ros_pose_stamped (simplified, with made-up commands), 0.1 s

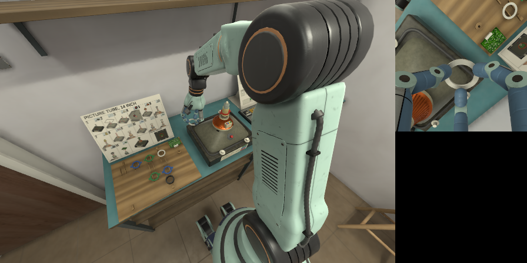R 456 -16 274, -1 12 -99, 97 23 2, 33, tips 0 -22 146, 22 13 147, -23 13 147. Base. Camera 42 175 739, 56 -29 -77, -46 -89 0
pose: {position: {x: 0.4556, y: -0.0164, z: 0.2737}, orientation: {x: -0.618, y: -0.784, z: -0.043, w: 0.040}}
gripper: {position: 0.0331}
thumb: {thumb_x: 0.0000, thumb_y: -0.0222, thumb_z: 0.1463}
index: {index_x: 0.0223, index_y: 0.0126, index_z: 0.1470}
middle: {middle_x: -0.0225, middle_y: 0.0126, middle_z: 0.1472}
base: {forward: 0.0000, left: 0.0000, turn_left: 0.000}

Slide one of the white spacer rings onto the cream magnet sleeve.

pose: {position: {x: 0.4567, y: -0.0626, z: 0.3012}, orientation: {x: -0.638, y: -0.767, z: -0.047, w: 0.046}}
gripper: {position: 0.0182}
thumb: {thumb_x: 0.0000, thumb_y: -0.0115, thumb_z: 0.1415}
index: {index_x: 0.0065, index_y: 0.0042, index_z: 0.1400}
middle: {middle_x: -0.0064, middle_y: 0.0035, middle_z: 0.1400}
